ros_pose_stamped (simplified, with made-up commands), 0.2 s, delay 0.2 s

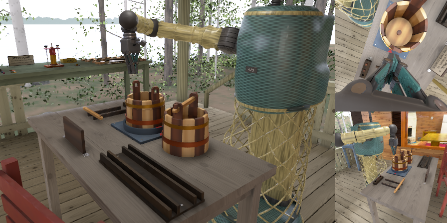R 602 -394 1044, 0 8 -100, 100 8 0, 0. Base. Camera 1326 687 1271, -63 -71 -32, -75 66 1
pose: {position: {x: 0.6021, y: -0.3937, z: 1.0440}, orientation: {x: -0.676, y: -0.736, z: -0.029, w: 0.030}}
gripper: {position: 0.0000}
base: {forward: 0.0000, left: 0.0000, turn_left: 0.000}

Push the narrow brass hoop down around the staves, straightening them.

pose: {position: {x: 0.5807, y: -0.2976, z: 1.0442}, orientation: {x: -0.623, y: -0.782, z: 0.002, w: 0.001}}
